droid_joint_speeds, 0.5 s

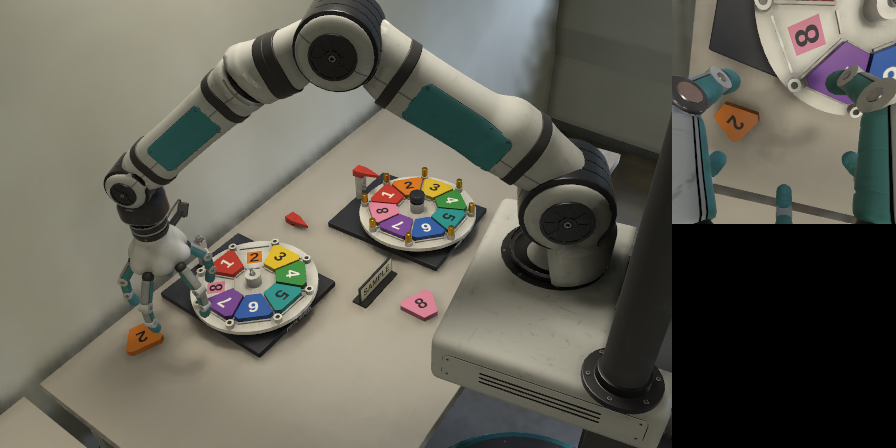R joints -16 47 83 0 51 -121, 657 172 108, -1 -1 -100, -74 68 0, 126, tips 0 -72 147, 66 -22 147, 42 57 147, -41 57 147, -67 -22 147. Torso joints 708. Base. Camera -21 733 912, 40 -66 -63, -89 -46 -7

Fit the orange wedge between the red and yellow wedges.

[-0.06, 0.56, -0.81, 0.02, 0.24, -0.29, 0.43, 0.000, 0.024, 0.000, -0.032, 0.013, 0.000, -0.020, -0.027, 0.000, 0.021, -0.029, 0.000, 0.031, 0.011, 0.000, 0.000, 0.000, 0.000, 0.000]
